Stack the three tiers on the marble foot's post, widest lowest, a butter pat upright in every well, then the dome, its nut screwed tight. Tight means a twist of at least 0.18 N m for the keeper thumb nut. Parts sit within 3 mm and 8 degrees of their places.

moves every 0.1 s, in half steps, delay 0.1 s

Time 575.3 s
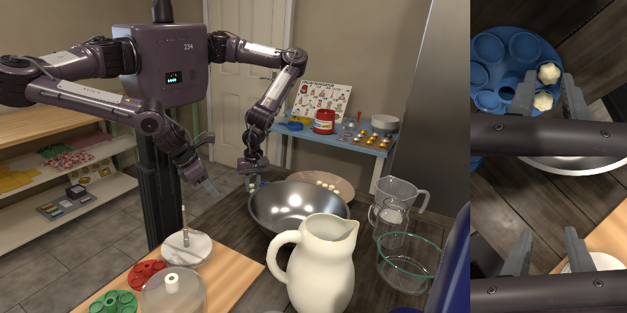C525 R486620442551585513525500403035e382533417 L517653499500600500401500484027e555542548

L529456508
L554468515500502500500
L578484519501504501500e511474546
L593496521501504501500e509480546
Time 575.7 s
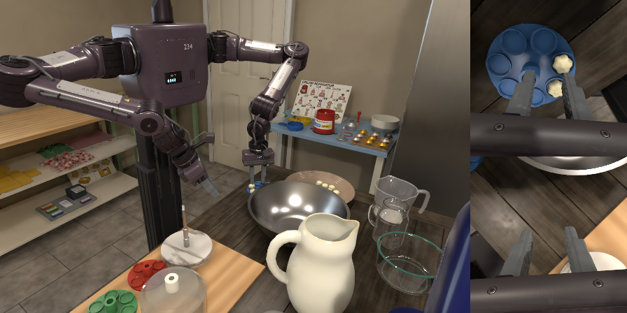C525 R486620442552585513525500403035e382533417 L523644500501600500401501485030e557537554

L598500521500504500500e506486544
L597502522e504486537
L595500521499504499500
L594500522
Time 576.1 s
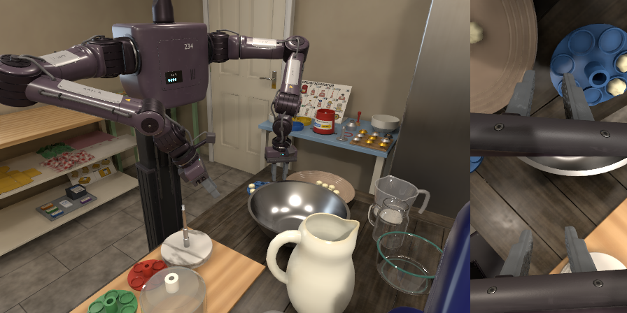C525 R487620442551585513525500403035e382533417 L545644504500600500401500488030e558533564

L595500521500504500500
L597500520e499512513
L594502520500502500500
L587502521500504500500
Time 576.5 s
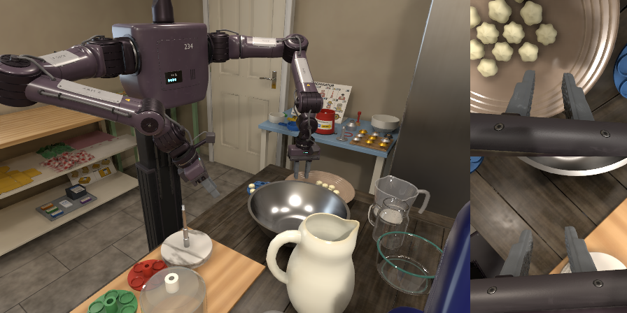C525 R487620442551585513525500403035e382533417 L567645509500600500400500491030e559533570

L570500516
L547498511
L521498506
hold
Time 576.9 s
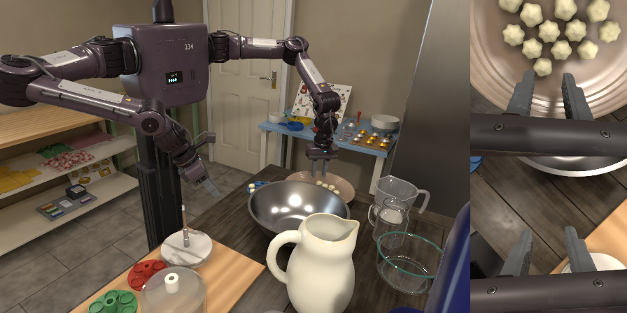C525 R487620442551585513525500403035e382533417 L583645512499600500400499492030e558534570

hold
hold
hold
L500516500
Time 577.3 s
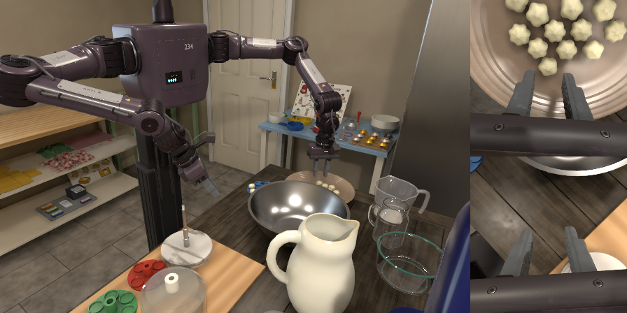C525 R487620442551585513525500403035e382533417 L584645513500600500400500492030e559534569

L500530500
L499532501
L496526502500502497500
L496514502
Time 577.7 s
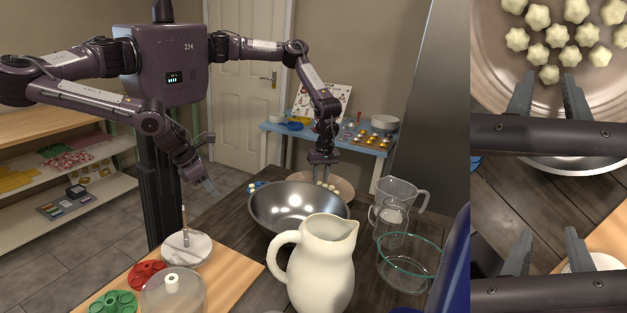C525 R487620442551585513525500403035e382533417 L584651512500600500400500492030e558536567

L497502503500500500500
hold
L497498500500500500497
L499498501500500500496
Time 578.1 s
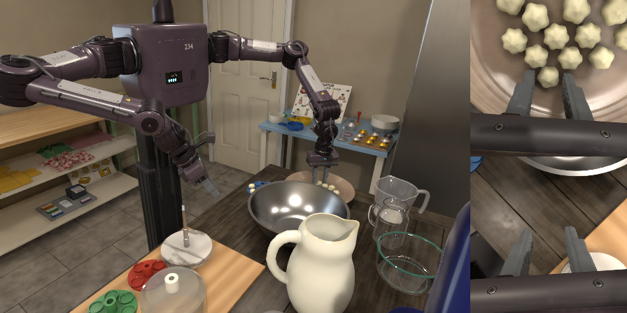C525 R487620442551585513525500403035e382533417 L584653512500600500400500493030e558537567

L499500501
hold
hold
L499498501499500499497
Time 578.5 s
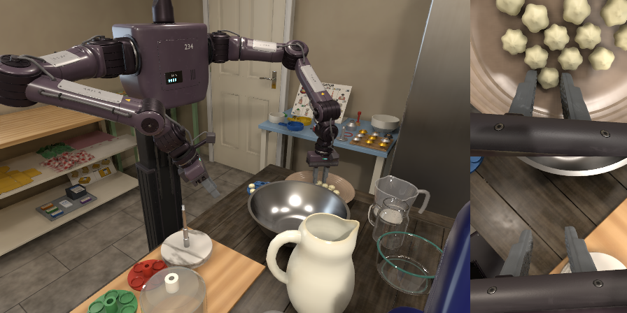C525 R487620442551585513525500403035e382533417 L584653512500600500400500493026e558538566

hold
L499498501500500500497
hold
hold
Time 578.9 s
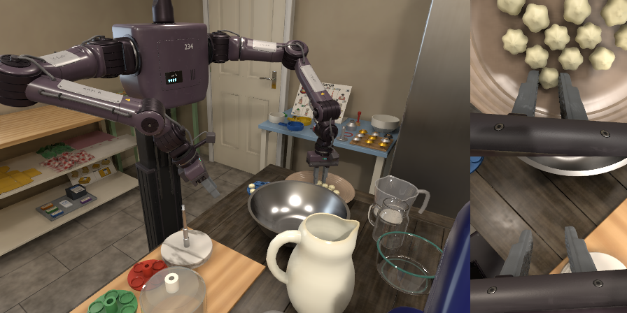C525 R487620442551585513525500403035e382533417 L584653512500600500400500493022e558537567

hold
hold
L496474502
L490450502
L468450502
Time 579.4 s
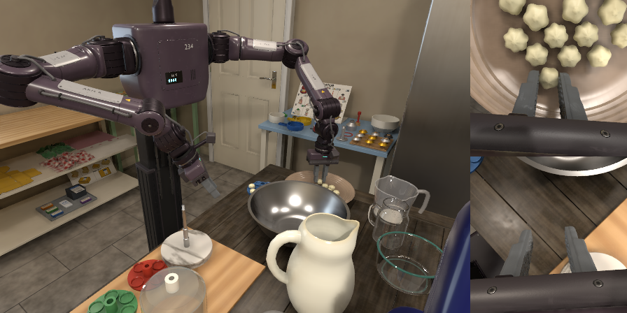C525 R487620442551585513525500403035e382533417 L584649512500600500400500493021e558536568

L439466503
L415482503
L400496502
L394502502e500502500
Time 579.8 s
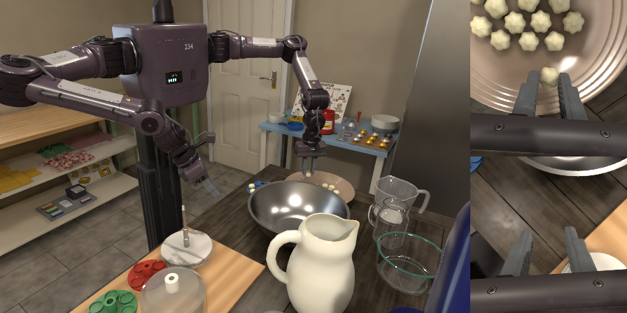C525 R487620442551585513525500403035e382533417 L569643513501600500400501493021e558533574

L394504502e501500493
L394502502
L394502505
L394502505
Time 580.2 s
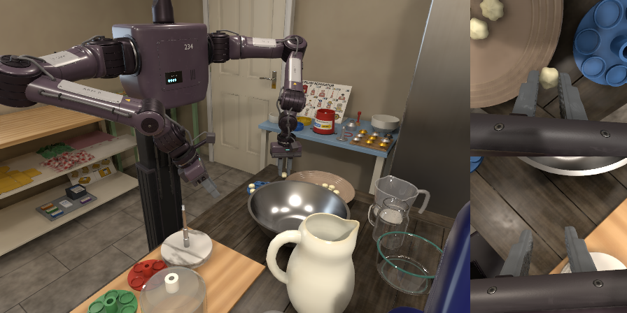C525 R487620442551585513525500403035e382533417 L545644513501600500400501493021e558533574

L400502502
L421502503
L445500503
L470500502
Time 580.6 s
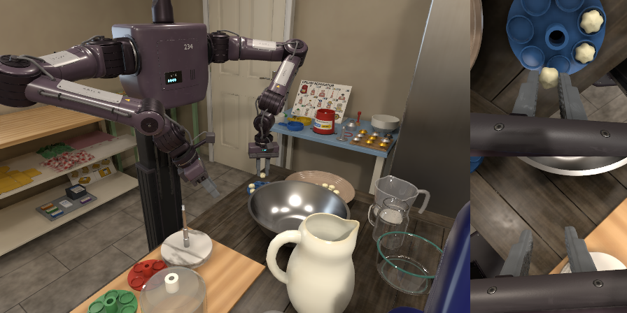C525 R486620442551585513525500403035e382533417 L526644513501600500400501493021e558537569

hold
hold
L500498503
L500500503
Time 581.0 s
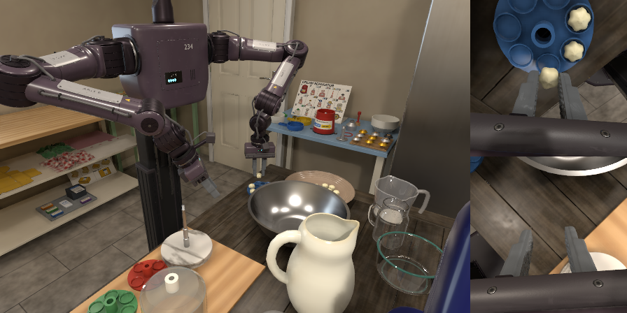C525 R487620442551585513525500403035e382533417 L524644513500600500400500493021e558537567

L500512503
L500526503
L500530503
L500528503
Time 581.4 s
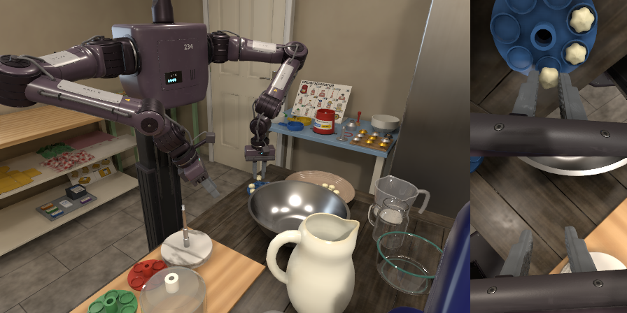C525 R487620442551585513525500403035e382533417 L524648513500600500400500493021e558539566

L499522501
L499514501500500500506
L499506501
hold
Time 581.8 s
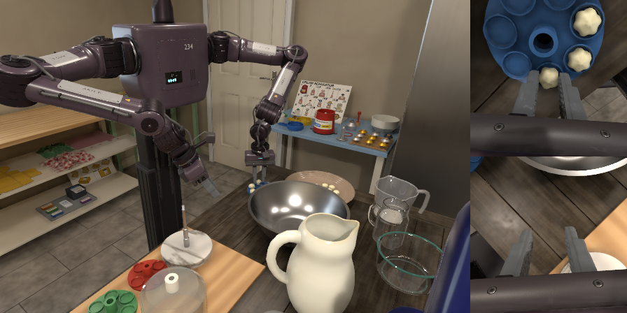C525 R487620442551585513525500403035e382533417 L524653513500600500400500493021e558542565

hold
hold
hold
L501474501
L508450497500496500503e503470506
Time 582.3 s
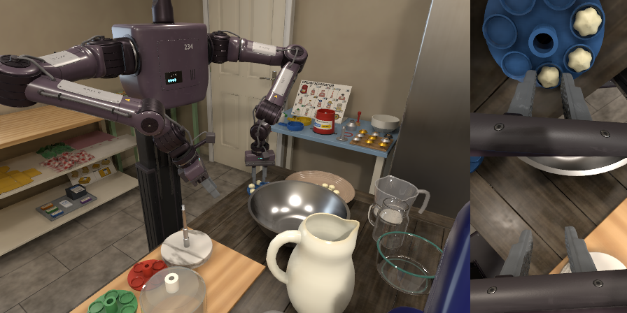C525 R487620442551585513525500403035e382533417 L524652514500600500400500493027e558542565

L532456483500488500500
L561474470500482500500
L584488461500476500500
L595496454500470500500
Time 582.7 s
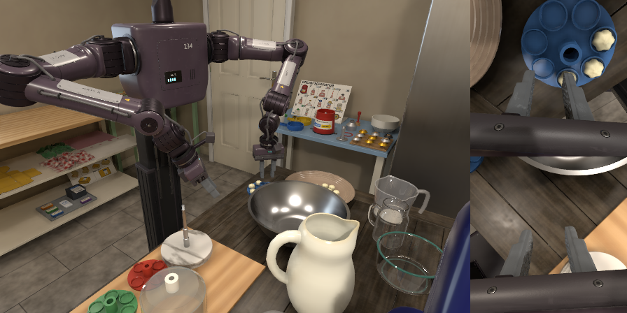C525 R486620442551585513525500403035e382533417 L534644508500600500402500482030e558536567

L596502453500470500500
L596502453500470500500
L596500453500470500500e496502452
L595500454499470499500e494502445
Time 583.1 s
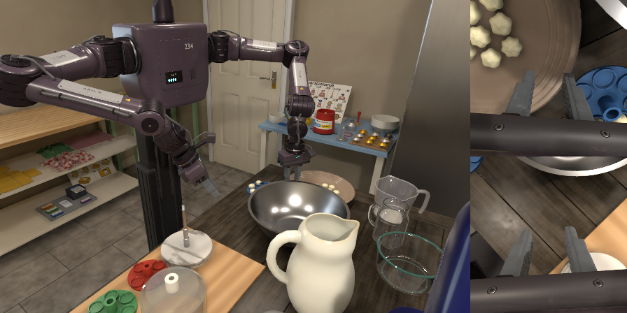C525 R487620442551585513525500403035e382533417 L554645499500600500407500462030e558537562

L595500454499472499500
L591500456499472499500
L571500465499478499500
L547500479499486499500
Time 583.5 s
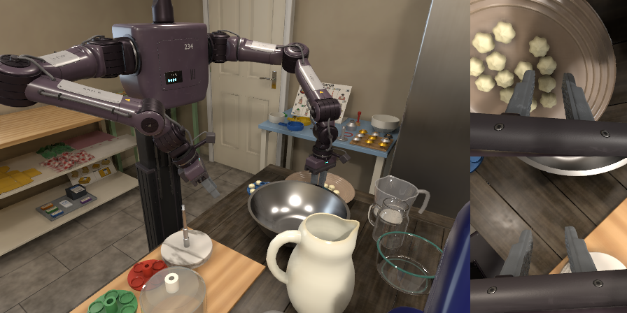C525 R487620442551585513525500403035e382533417 L577645487499600500420499441030e556538550

L522498491499492499500
L504496498
hold
hold
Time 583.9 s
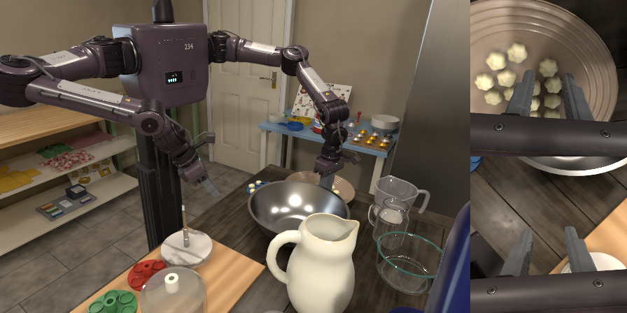C525 R487620442551585513525500403035e382533417 L582645485500600499423499437030e555540545

L500516503501500499500
L500532503
L499532501
L499524501
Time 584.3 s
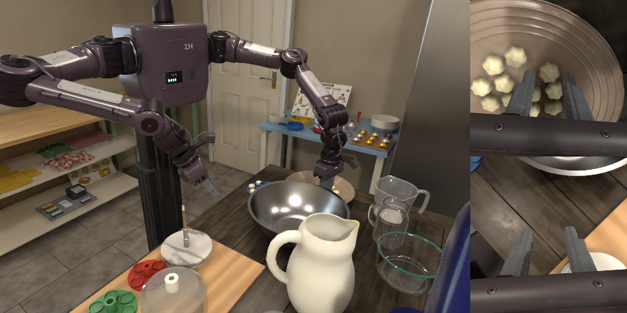C525 R487620442551585513525500403035e382533417 L582650485500600500423500437030e554542544

L497512503
L497502503
hold
L497498503500500500497
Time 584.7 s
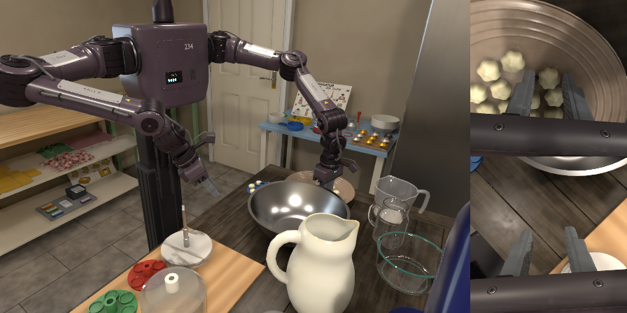C525 R487620442551585513525500403035e382533417 L582652485500600500423500437030e553544542

L497500503
hold
hold
hold
L500498503500500500497
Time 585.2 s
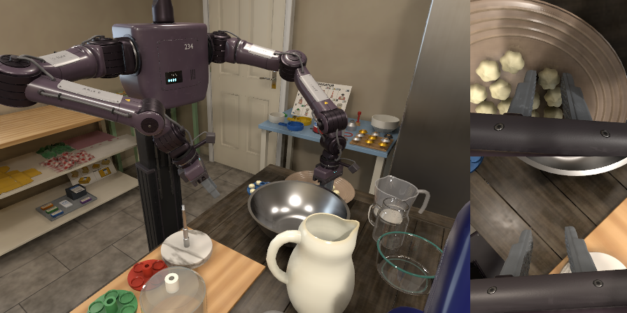C525 R487620442551585513525500403035e382533417 L582653485500600500423500437027e553544542

hold
L497498503500500500497
hold
hold
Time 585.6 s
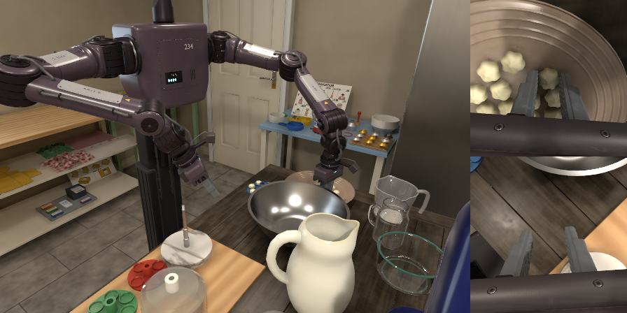C525 R487620442551585513525500403035e382533417 L582653485500600500423500437023e553544542

hold
hold
L497476503
L492454503500502500500
L472454507500508500500
